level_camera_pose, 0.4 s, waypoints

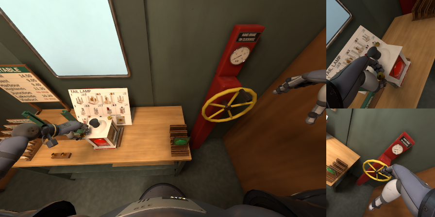R 387 237 221, 0 100 0, -5 0 100, 96, tips 15 -12 123, 21 106 124, 4 106 125, -13 107 122, -28 104 102. L -460 575 286, -1 100 0, -49 0 -87, 22, tips 17 -30 124, 23 -66 125, 6 -68 125, -9 -40 61, -21 -40 55. Base. Camera 770, 0 76 65, 100 0 0
R597559305500600500495500600096t500500500i500500500m500500500r500500500l500500500 L385644321499600500451500413022t500500500i500500500m500500500r500500500l500500500 B500500500

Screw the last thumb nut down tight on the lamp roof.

R597560306500600500495500600096 L385643322500600500531500405022t498503500i500504500m500504500r499500505l500500505 B500500501
